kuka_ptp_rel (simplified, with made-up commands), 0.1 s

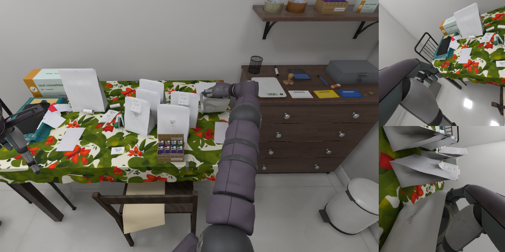R joints 56 58 -19 49 -96 -56 14, 575 -848 149, 52 -49 -70, 76 63 12, 90, tips 15 -9 140, 24 97 141, 6 96 140, -9 37 57, -23 35 52. L joints -7 23 26 90 125 -54 -129, 583 -3 389, 0 0 -100, -100 0 0, 114, tips 15 24 137, 21 -109 141, 4 -109 141, -13 -110 136, -28 -111 118. Torso joints 539. Camera 30 -61 837, 50 -51 -70, -72 -70 0

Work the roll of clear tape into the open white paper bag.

R: GRIP(76.5)
R: SET_thumb({thumb_x 0.0, thumb_y -10.1, thumb_z -1.0})
R: SET_index({index_x 0.9, index_y 6.9, index_z -1.0})
R: SET_middle({middle_x 0.0, middle_y 5.9, middle_z -0.1})
R: SET_ring({ring_x 0.0, ring_y -3.0, ring_z 5.0})
R: SET_little({little_x 0.0, little_y -2.0, little_z 4.0})
